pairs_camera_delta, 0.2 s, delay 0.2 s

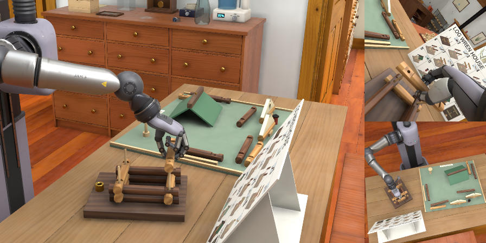R -27 79 1143, -1 91 40, 100 3 -5, 16, tips 12 25 104, 20 53 105, 5 53 105, -8 36 47. Base. Camera 643, 2 -92 -38

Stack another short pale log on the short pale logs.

position x=+0 y=+5 z=+2 rotation rx=+0.4 ry=+0.1 rz=-0.3 grip=-15 thumb thumb_x=+1 thumb_y=+11 thumb_z=-3 index index_x=-1 index_y=-6 index_z=-2 middle middle_x=+0 middle_y=-5 middle_z=-2 ring ring_x=+0 ring_y=-1 ring_z=+1 | base forward=+0 left=+0 turn_left=+0.0
